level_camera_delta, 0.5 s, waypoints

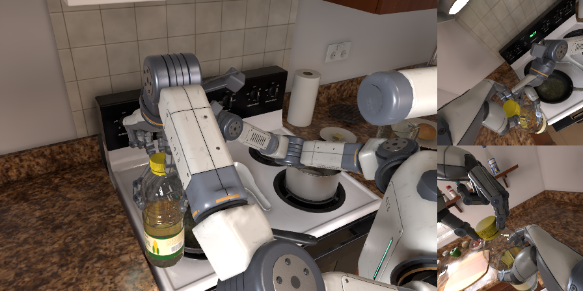R -93 450 480, -9 47 -88, -99 0 10, 65, tips 15 5 124, 21 82 125, 4 87 125, -13 89 121, -27 85 110. L -86 355 486, 1 100 -1, 48 -1 -88, 30, tips 16 -24 124, 24 -68 126, 5 -70 125, -11 -43 56, -22 -42 51. Camera 1664, 2 55 84, 100 -4 0

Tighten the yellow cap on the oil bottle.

R503498499500478500485t505538494i500480497m500489498r501495500l500500500 L502499499501553501482t498468488i497518494m500518493r500500500l501500501
